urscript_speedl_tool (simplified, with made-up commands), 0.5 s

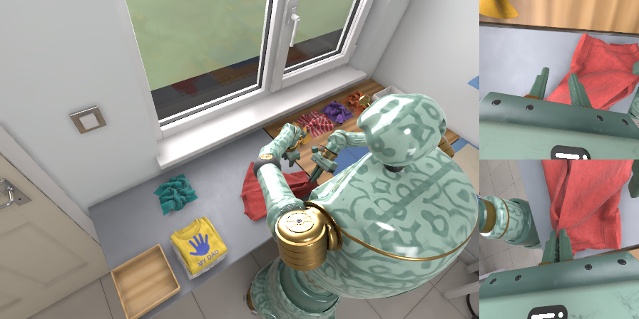R 379 968 647, -40 79 -45, -43 27 86, 4. L 282 970 749, 18 98 7, 41 -1 -91, 36. Base. Camera 1049, 4 79 61, 100 -5 0

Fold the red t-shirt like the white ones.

right: speedl(in_tool([-0.003, -0.023, 0.001, -0.11, 0.12, -0.32]), a=5)
right: rq_move(241)
left: speedl(in_tool([0.025, 0.010, 0.026, -0.01, 0.00, 0.03]), a=5)
left: rq_move(165)
set_base([0.000, 0.000, 0.000])
